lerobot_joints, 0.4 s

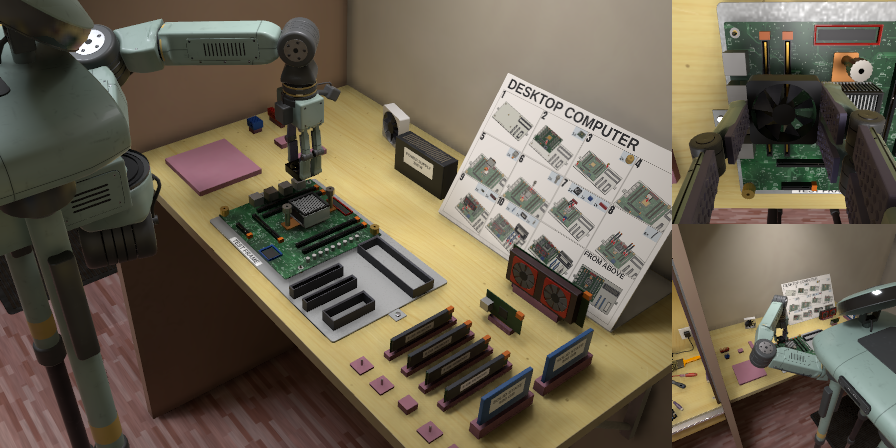R joints -74 110 77 113 67 94 -42, 639 98 960, 0 1 -100, -1 -100 -1, 49. Torso joints 620. Base. Camera -71 -976 1761, 48 65 -60, 80 -59 0
{"j1.pos": -74.0, "j2.pos": 110.1, "j3.pos": 76.9, "j4.pos": 113.3, "j5.pos": 66.9, "j6.pos": 93.7, "j7.pos": -41.7, "grip.pos": 41, "t1.pos": 620.2, "forward.pos": 0.0, "left.pos": 0.0, "turn_left.pos": 0.0}

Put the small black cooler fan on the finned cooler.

{"j1.pos": -70.7, "j2.pos": 110.6, "j3.pos": 77.2, "j4.pos": 120.9, "j5.pos": 65.8, "j6.pos": 90.0, "j7.pos": -52.0, "grip.pos": 32, "t1.pos": 620.3, "forward.pos": -0.2, "left.pos": 0.1, "turn_left.pos": 0.0}
